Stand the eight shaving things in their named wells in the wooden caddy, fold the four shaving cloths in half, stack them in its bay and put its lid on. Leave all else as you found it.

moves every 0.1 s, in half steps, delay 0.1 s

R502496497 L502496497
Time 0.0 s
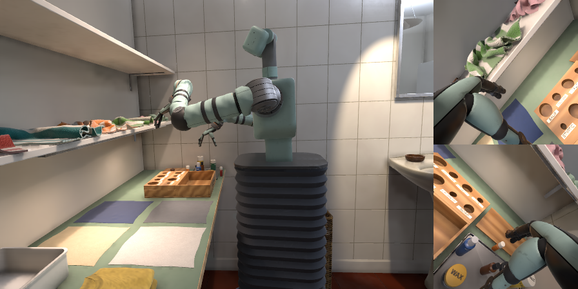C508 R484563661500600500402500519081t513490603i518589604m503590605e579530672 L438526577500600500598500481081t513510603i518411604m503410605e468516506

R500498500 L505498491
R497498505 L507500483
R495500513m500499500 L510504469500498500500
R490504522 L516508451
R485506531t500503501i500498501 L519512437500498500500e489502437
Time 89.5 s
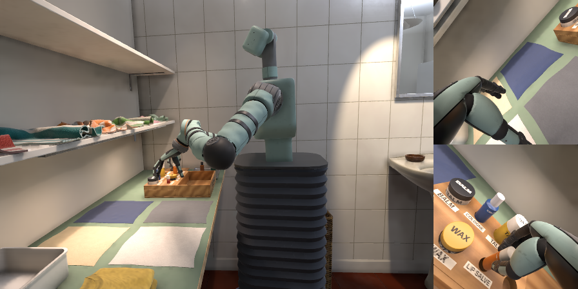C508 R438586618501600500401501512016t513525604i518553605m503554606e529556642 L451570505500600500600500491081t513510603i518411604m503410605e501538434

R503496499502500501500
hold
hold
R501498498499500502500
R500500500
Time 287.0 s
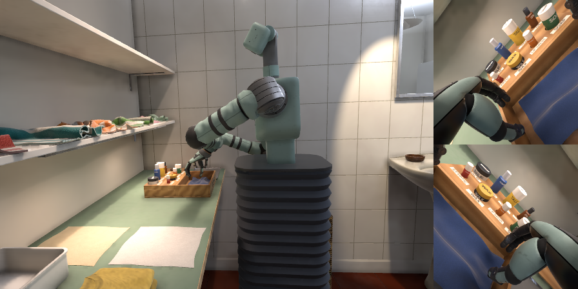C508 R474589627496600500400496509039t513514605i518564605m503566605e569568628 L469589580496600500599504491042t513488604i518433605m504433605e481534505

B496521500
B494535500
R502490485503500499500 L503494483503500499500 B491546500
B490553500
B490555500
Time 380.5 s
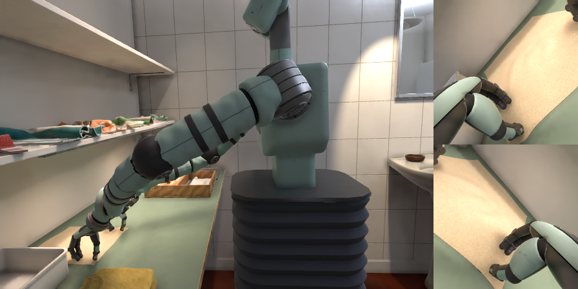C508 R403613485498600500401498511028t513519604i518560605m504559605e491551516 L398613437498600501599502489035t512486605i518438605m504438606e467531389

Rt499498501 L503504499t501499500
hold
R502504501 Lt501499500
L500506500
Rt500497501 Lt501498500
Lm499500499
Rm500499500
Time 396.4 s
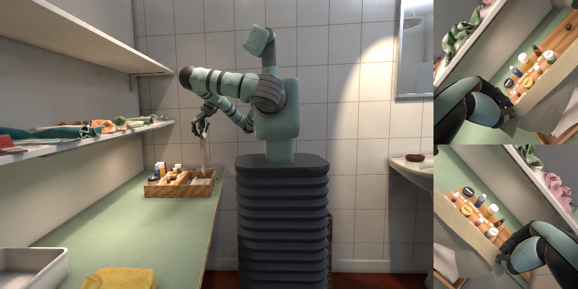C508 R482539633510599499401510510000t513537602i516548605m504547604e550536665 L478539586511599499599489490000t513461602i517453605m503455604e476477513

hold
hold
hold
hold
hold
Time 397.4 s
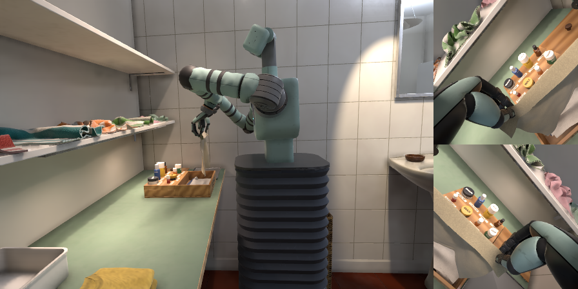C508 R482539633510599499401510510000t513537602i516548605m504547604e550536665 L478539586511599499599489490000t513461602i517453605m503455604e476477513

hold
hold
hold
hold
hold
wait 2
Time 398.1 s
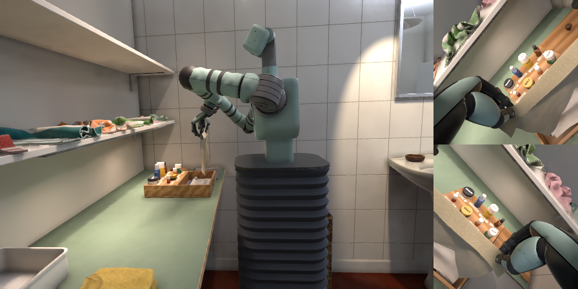C508 R482539633510599499401510510000t513537602i516548605m504547604e550536665 L478539586511599499599489490000t513461602i517453605m503455604e476477513

hold
hold
hold
hold
hold
hold
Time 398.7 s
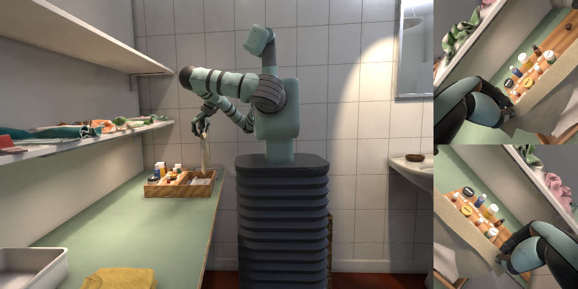C508 R482539633510599499401510510000t513537602i516548605m504547604e550536665 L478539586511599499599489490000t513461602i517453605m503455604e476477513

hold
hold
hold
hold
hold
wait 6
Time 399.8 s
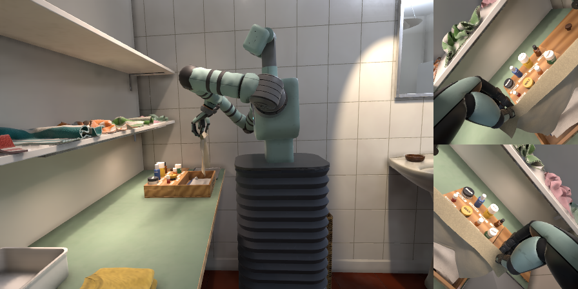C508 R482539633510599499401510510000t513537602i516548605m504547604e550536665 L478539586511599499599489490000t513461602i517453605m503455604e476477513

hold
hold
hold
hold
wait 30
R504500497 L504500497
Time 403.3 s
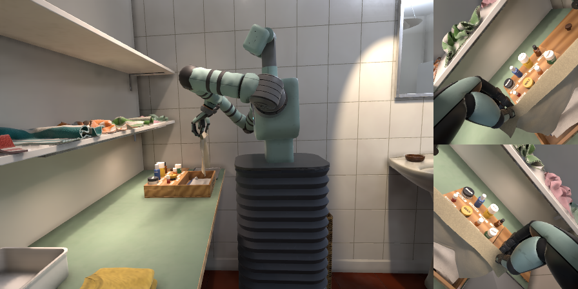C508 R482539633510599499401510510000t513537602i516548605m504547604e550536665 L478539586511599499599489490000t513461602i517453605m503455604e476477513

R504504497 L505504496
R506510497 L506512494
R507516495501500498500 L508518493501500498500
R509522496499498497500 L508522493
R512524495499498497500 L509526491499498497500
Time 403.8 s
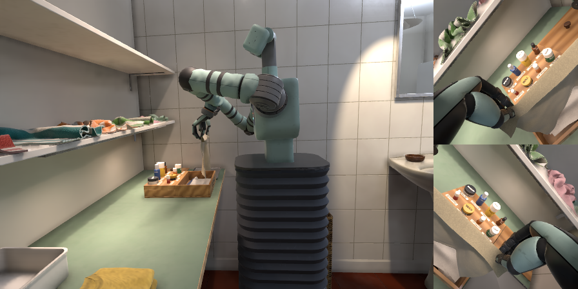C508 R483543632511599499401511509000t513537602i516548605m504547604e551539664 L479543585512599499599488490000t513461602i517453605m503455604e476478513

R516522495502500497500e515524485 L516526493
R521520496500500496500 L519524495499500497500
R523518497500500496500 L522522494500500496500
R520520497 L522520494
R505522498501500498500 L515522494499500497500
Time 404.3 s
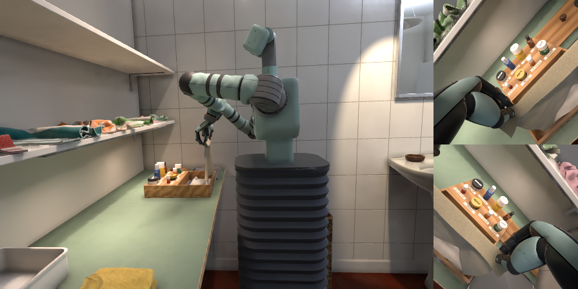C508 R488550632515599499401515509000t513537602i516548605m504547604e556545661 L483551584514599499599485491000t513461602i517453605m503455604e476482515

R491522500 L505524496
R481518501e489530475 L490522497
R477514501501500503500e483532472 L480520498502500501500
R474512501 L476516498501500503500
R476512502500500504500 L476514498500500504500
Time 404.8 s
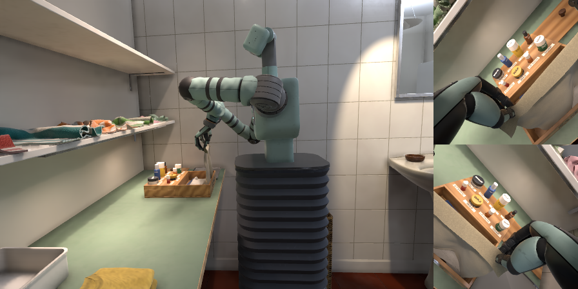C508 R484556632514599498401515509000t513537602i516548605m504547604e555552655 L481557585515599499598485491000t513461602i517453605m503455604e475487515

R478512502502500505500 L475514500
R478514502 L478514499500500504500
R479518500503500504500 L479518497502500505500
R482520499e494530465 L480520498
R484520500500500504500 L482522499501500503500e497530496
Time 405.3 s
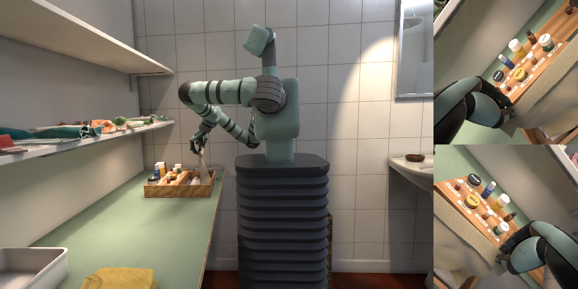C508 R477562632511599499401512509000t513537602i516548605m504547604e552559646 L473563585511599499599488491000t513461602i517453605m503455604e474493515

R484522500 L483522497501500503500
R484522500503500504500 L483522497500500504500
R484520500503500504500 L482522499
R484520500500500504500 L483524497501500503500
R484522500500500504500 L483524497502500505500
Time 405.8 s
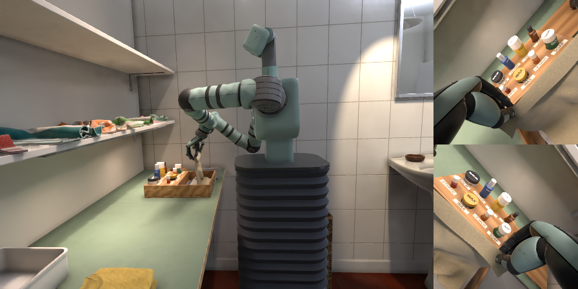C508 R472569633509600499401509508000t513537602i516548605m504547604e551564641 L469569586509600499599491491000t513461602i517453605m503455604e474498515

R484522500 L483522497
R484520500503500504500 L483522497501500503500
R484520500 L480522498501500503500
R484520500500502504500 L480522498502500505500
R484522500500502504500 L483522497
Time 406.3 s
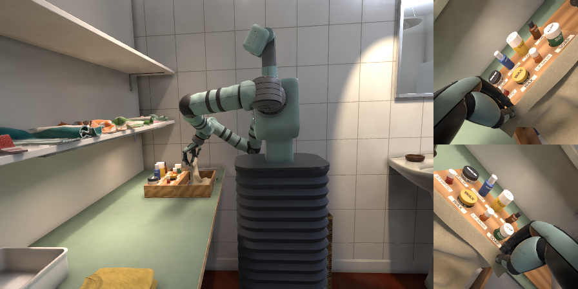C508 R467576633506600499401506509000t513537602i516548605m504547604e551566637 L463577586506600499599494492000t513461602i517453605m503455604e475504515

R484522500 L483524497501502503500
R484520500503500504500 L483524497500502504500
R484520500502500505500 L483522497
R484520500 L483522497501498503500
R484520500501500503500e495506488 L482522499503500504500
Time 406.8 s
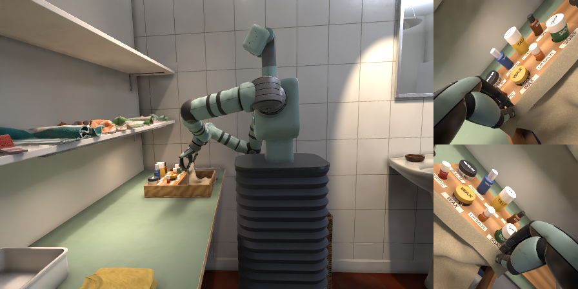C508 R461583633503600500400503509000t513537602i516548605m504547604e550568634 L458584586503600499600497491000t513461602i517453605m503455604e476510515

R484520500500500504500 L483520497
R486518501 L484518496500500504500
R488512500501500503500 L488514498
R493508501 L492510498501500503500e505520498
R496504500 L495506497e503522495
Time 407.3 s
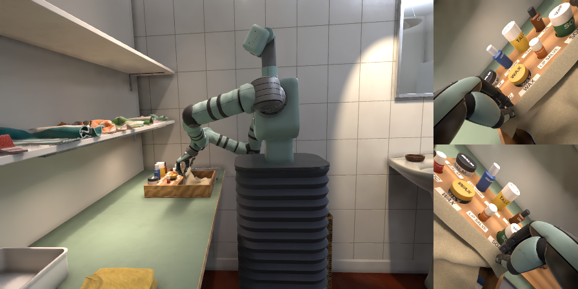C508 R458588634501600500400501509000t513537602i516548605m504547604e550568632 L454590587501600500600499491000t513461602i517453605m503455604e477514516

R498500499 L497502496e503518495
L499500497e502512497
hold
hold
hold
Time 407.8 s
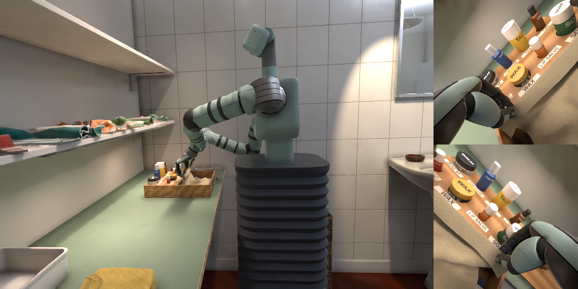C508 R457589634501600500400501509000t513537602i516548605m504547604e549569632 L453591587500600500600500491000t513461602i517453605m503455604e478517515

R501496498
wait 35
R501492498 L502492497
R501486498 L502486497
R500478500 L500478496
R500470500 L499470497
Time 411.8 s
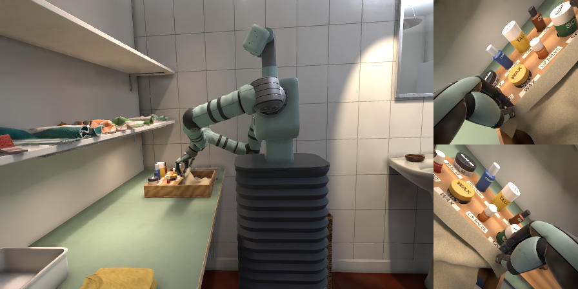C508 R457588634501600500400501509000t513537602i516548605m504547604e548568632 L453589587500600500600500491000t513461602i517453605m503455604e477516515

R503462499 L499462497
R503458499 L500458496
R501456498 L502456497
R500456500 L499454497
R500458500 L499456497
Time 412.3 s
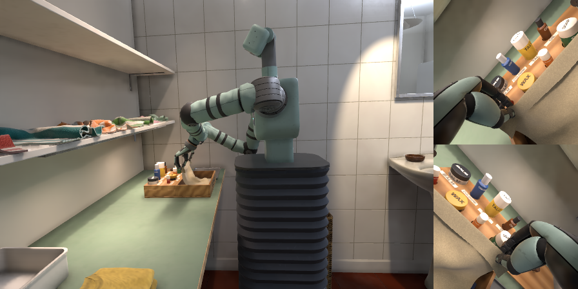C508 R457579634500600500400500509000t513537602i516548605m504547604e545567634 L452580587500600500600500491000t513461602i517453605m503455604e475511513

R501456498 L502456497
R501458498 L500458496
R500462500 L499462497
R500468500 L501470498
R503476499e488496500 L502476497
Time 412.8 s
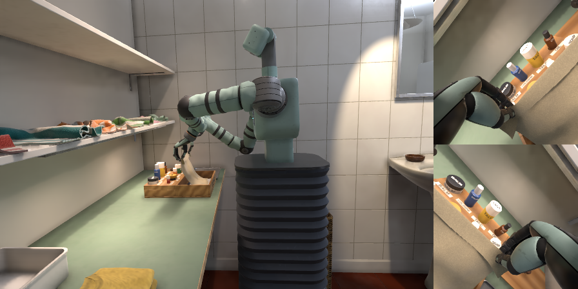C508 R456569634500600500400500509000t513537602i516548605m504547604e541564637 L452569587500600500600500491000t513461602i517453605m503455604e474505512

R503482499 L502482497
R501488498 L502488497
R501492498 L500492496
hold
hold
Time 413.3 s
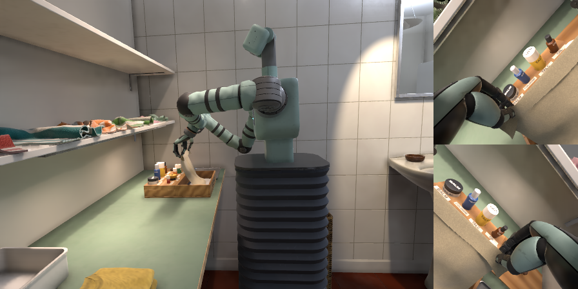C508 R456565634501600500400501509000t513537602i516548605m504547604e538563637 L452565587500600500600500491000t513461602i517453605m503455604e473503511

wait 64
R505492498 L504494497
R507488499 L506488497
R510478499 L512480495501500498500
R515470497501500498500 L516472495499500497500e498476499
R520464497500500496500 L519464495499500497500
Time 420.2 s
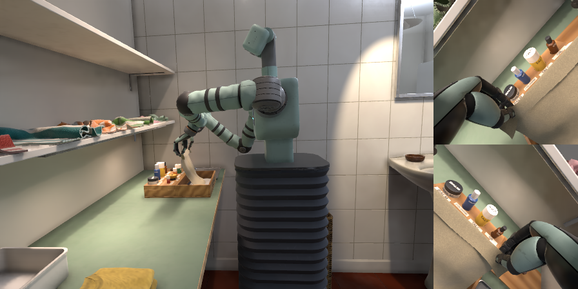C508 R457562634501600500400501509000t513537602i516548605m504547604e538562639 L453562586501600500600499491000t513461602i517453605m503455604e473499511

R522458498 L521460496500500496500
R522458498500500496500 L522460494500500496500
R523460497498500495500 L524462495497500496500
R530464496498500495500e501478526 L531468494498500495500
R537472495500500496500 L536476493
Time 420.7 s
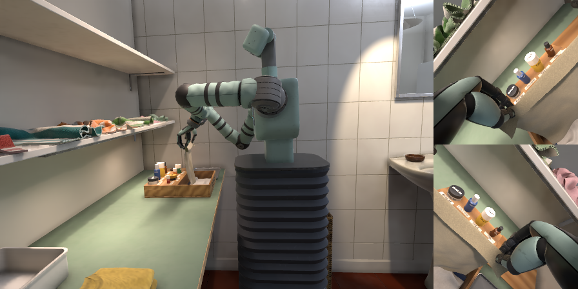C508 R462553633504600500400504509000t513537602i516548605m504547604e537557645 L458553586504600500599496491000t513461602i517453605m503455604e473493511

R541480496500500496500 L539484492500500496500
R544488495498500495500 L543490492498500495500
R544492495498500495500 L545492493498500495500
R543492497498500495500e529486521 L544494495498500495500
R541492496500500496500e529488518 L541496493
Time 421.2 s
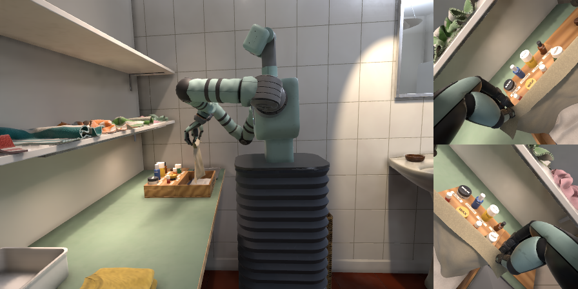C508 R474549632508600499401508509000t513537602i516548605m504547604e545551654 L470550585509600499599491491000t513461602i517453605m503455604e474488512

R539494496500500496500e529486518 L536496493500500496500
R532494495500500496500e523488515 L532496492
R525494496500500496500 L526496494499500497500
R517496498 L518496496
R512496500 L511498497
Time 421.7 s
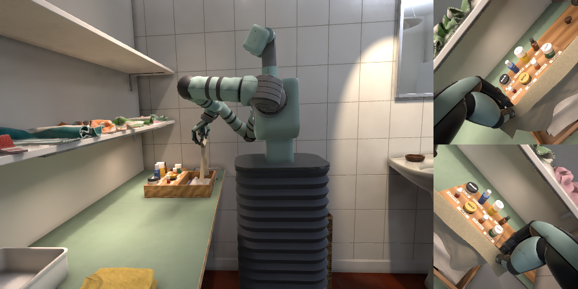C508 R482548632511599499401511509000t513537602i516548605m504547604e550548657 L478549584512599499599488491000t513461602i517453605m503455604e474486513

hold
hold
hold
hold
hold
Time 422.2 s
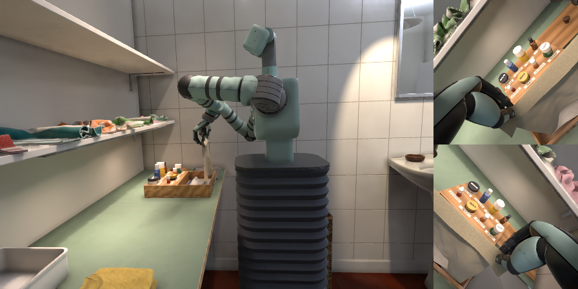C508 R484548632512599499401512509000t513537602i516548605m504547604e551548658 L479549585512599499599488491000t513461602i517453605m503455604e475485513

hold
hold
hold
hold
hold
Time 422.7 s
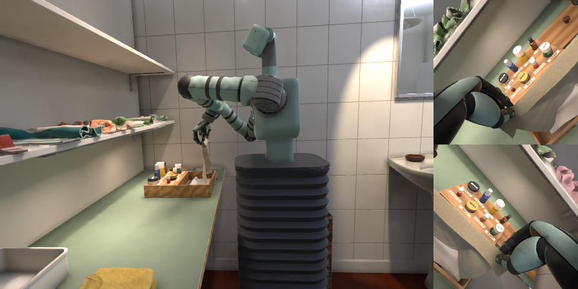C508 R484548632512599499401512509000t513537602i516548605m504547604e551548658 L479549585512599499599488491000t513461602i517453605m503455604e475485513

hold
hold
hold
hold
hold
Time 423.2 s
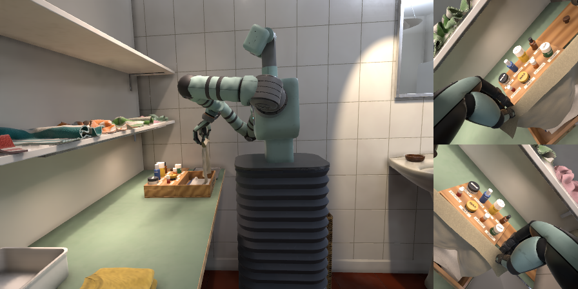C508 R484548632512599499401512509000t513537602i516548605m504547604e551548658 L479549584512599499599488491000t513461602i517453605m503455604e475485513

hold
hold
hold
hold
hold
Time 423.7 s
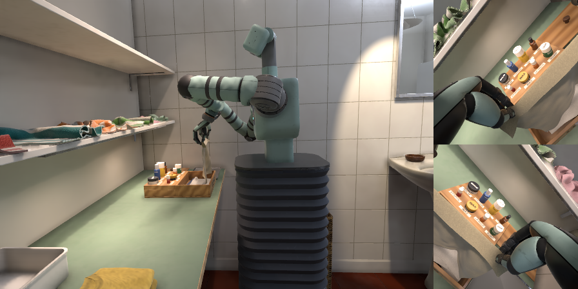C508 R484548632512599499401512509000t513537602i516548605m504547604e551548658 L479549584512599499599488491000t513461602i517453605m503455604e475485513

hold
hold
hold
hold
hold
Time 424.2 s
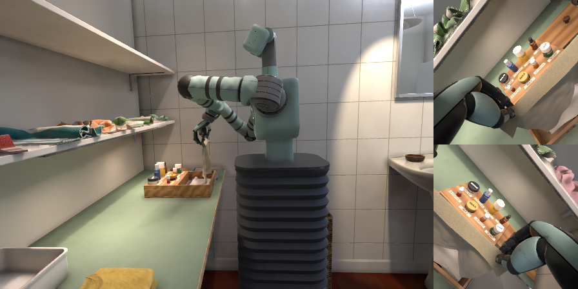C508 R484548632512599499401512509000t513537602i516548605m504547604e551548658 L479549584512599499599488491000t513461602i517453605m503455604e475485513

hold
hold
hold
hold
hold
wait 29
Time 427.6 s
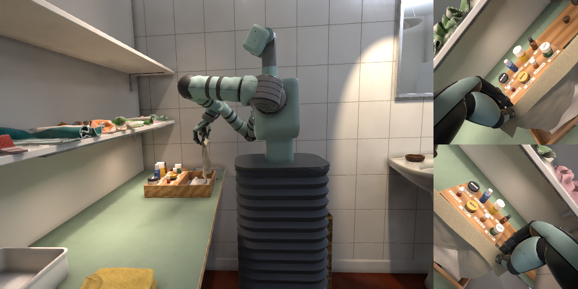C508 R484548632512599499401512509000t513537602i516548605m504547604e551548658 L479549584512599499599488491000t513461602i517453605m503455604e475485513

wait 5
R504494497499500497500 L505494496499500497500
R505490498 L505490496
R508484498500500496500 L506484497498500495500
R509478496500500491500 L510478494499500490500
R514476496498500487500 L515476494500500488500
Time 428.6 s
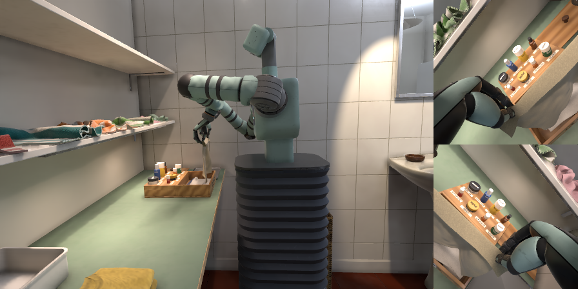C508 R484547632515599499401515509000t513537602i516548605m504547604e551544661 L480548584515599498599485491000t513461602i517453605m503455604e475484513

R519480495498500487500 L519478495501500487500
R525486496498500487500e507462520 L524486495499500486500
R530492496499500486500e512468516 L529494493498500487500
R530494496499500486500e513470514 L531496494498500487500
R531496497499500486500m500491495 L531496494499500486500
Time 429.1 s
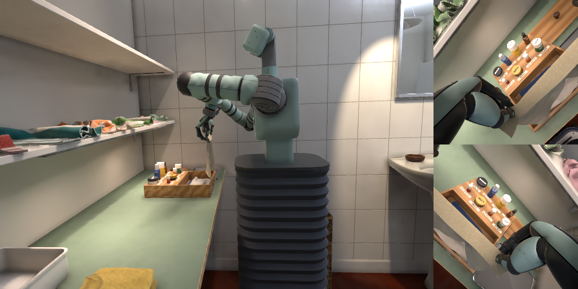C508 R491543631528596498404528508000t513537602i516548605m504547604e553530669 L487544584527596498596472492000t513461602i517452605m503455604e475482512

R532498495499500486500 L531498494499500486500
R531498494499500486500 L531498494499500486500e500512504
R531498494499500486500 L532498492499500486500
R530498496498500487500 L531500494499500486500
R527506497498500487500 L528508495500500488500
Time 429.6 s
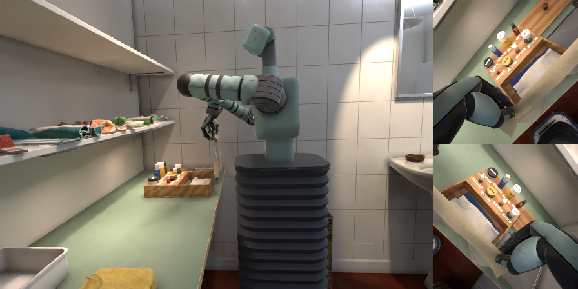C508 R499543630540592497409540508000t513537602i516548605m504547604e557522672 L495543583540592497591460492000t513461602i517452605m503455604e474484512

R523516497499500490500e513510498 L524518495499500490500
R513524498498502495500 L514524496
R505526498 L504526497
R501520498501500498500 L502522497
R502516497 L502516497
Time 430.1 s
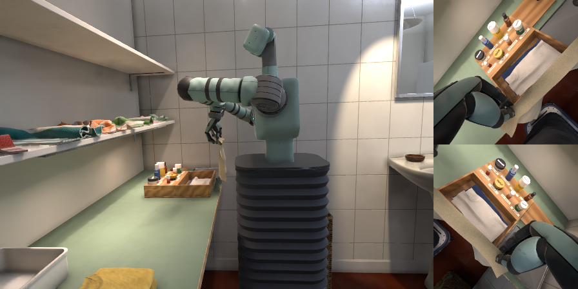C508 R503548630545589495411545508000t513537602i516548605m504547604e559526671 L499549583545589496589455493000t513461602i517452605m503455604e474488513

R502510497 L502510497
R503504499 L502506497
R503500499 L502502497
hold
hold
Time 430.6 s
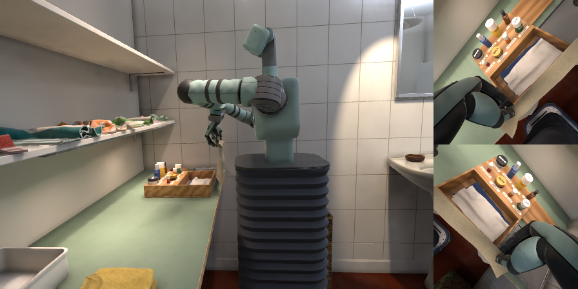C508 R503551630545589496411545508000t513537602i516548605m504547604e560528670 L499552583545589496589455492000t513461602i517452605m503455604e474490513

hold
hold
hold
hold
hold
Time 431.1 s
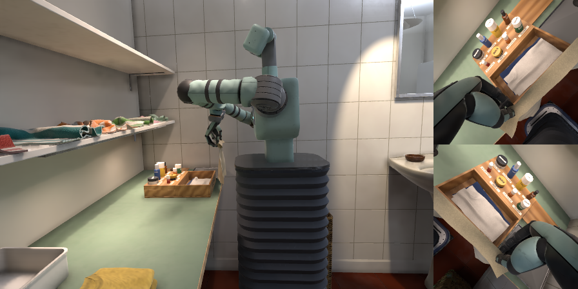C508 R503551630545589496411545508000t513537602i516548605m504547604e560528670 L499552583545589496589455492000t513461602i517452605m503455604e474490513

hold
hold
hold
hold
hold
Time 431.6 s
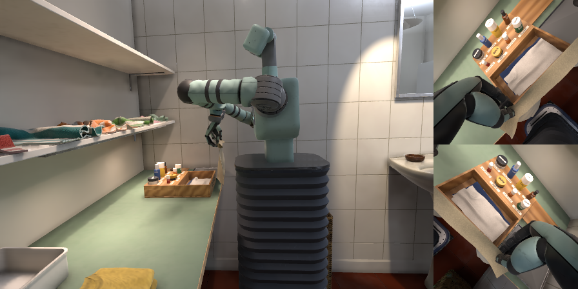C508 R503551630545589496411545508000t513537602i516548605m504547604e560528670 L499552583545589496589455492000t513461602i517452605m503455604e474490513

hold
hold
hold
hold
hold
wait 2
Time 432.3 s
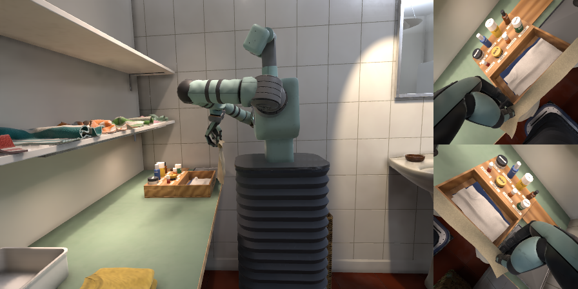C508 R503551630545589496411545508000t513537602i516548605m504547604e560528670 L499552583545589496589455492000t513461602i517452605m503455604e474490513

hold
hold
hold
R497498498501500503500 L497500496
R491500500500500504500 L492502498502500505500
R481502501500500509500e492532486 L482504499501500510500
